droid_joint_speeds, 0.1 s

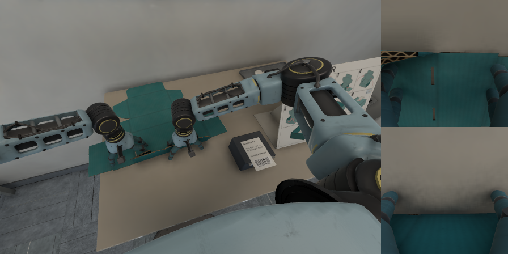R joints 85 36 -108 111 77 -72 -12, 398 -101 14, 2 0 -100, 0 100 0, 112, tips 18 -66 131, 19 66 131, -19 67 131, -19 -67 131. L joints 89 34 -110 102 84 -70 -20, 443 110 25, 1 0 -100, -2 100 0, 112, tips 18 66 131, 19 -67 130, -19 -66 131, -19 66 131. Torso joints 677. Base. Head -20 54. Camera 120 -24 567, 54 -20 -81, -34 -94 0

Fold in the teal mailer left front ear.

[0.00, 0.01, 0.00, 0.00, 0.00, 0.00, 0.00, 0.00, 0.000, 0.000, 0.000, 0.000, 0.000, 0.000, 0.000, 0.000, 0.000, 0.000, 0.000, 0.000, 0.05, -0.20, 0.10, -0.06, 0.09, -0.12, 0.12, 0.00, 0.000, 0.000, 0.000, 0.000, 0.000, 0.000, 0.000, 0.000, 0.000, 0.000, 0.000, 0.000, 0.000, 0.000, 0.000, 0.00, 0.00, 0.00]
